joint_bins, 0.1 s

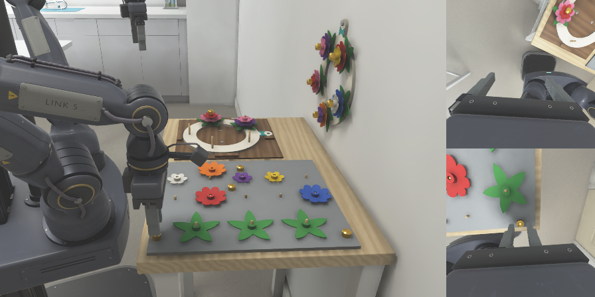R joints -11 -28 -27 130 -33 73 14, 202 -354 47, 0 0 -100, -31 -95 0, 26. L joints -17 -11 -2 91 -20 104 10, 298 278 252, 0 0 -100, 0 -100 0, 110. Torso joints 401. Base. Camera 127 -875 473, 33 82 -47, 93 -37 1

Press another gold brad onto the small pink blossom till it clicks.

128 128 128 128 128 128 128 61 128 128 128 128 128 128 128 255 128 128 128 128
